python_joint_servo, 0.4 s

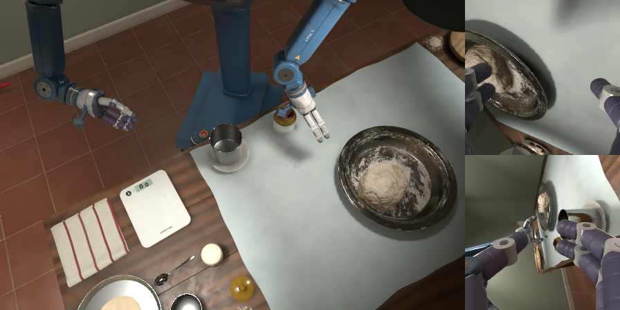R joints 117 10 79 74 -78 34, 615 -69 257, 5 97 -25, 5 -25 -97, 28, tips 0 -23 145, 12 22 146, -12 22 146. L joints 142 39 128 -110 -54 112, 428 438 144, 12 50 -86, -77 -50 -40, 100, tips 0 59 146, 12 -58 147, -12 -58 147. Torso joints 742. Camera 984 389 997, -41 -17 -90, -29 95 -5
right.servo_j([2.041, 0.174, 1.384, 1.289, -1.370, 0.592])
right.gripper.move(0.028)
right.move_thumb(0.000, -0.023, 0.145)
right.move_index(0.012, 0.022, 0.146)
right.move_middle(-0.012, 0.022, 0.146)
left.servo_j([2.475, 0.678, 2.227, -1.915, -0.940, 1.947])
left.gripper.move(0.100)
left.move_thumb(0.000, 0.059, 0.146)
left.move_index(0.012, -0.058, 0.147)
left.move_middle(-0.012, -0.058, 0.147)
torso.move(0.742)

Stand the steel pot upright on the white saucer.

right.move_thumb(0.000, -0.024, 0.145)
right.move_index(0.012, 0.023, 0.146)
left.servo_j([2.459, 0.558, 2.333, -1.940, -0.895, 1.822])
left.move_thumb(0.000, 0.059, 0.145)
left.move_index(0.012, -0.059, 0.147)
left.move_middle(-0.012, -0.058, 0.146)
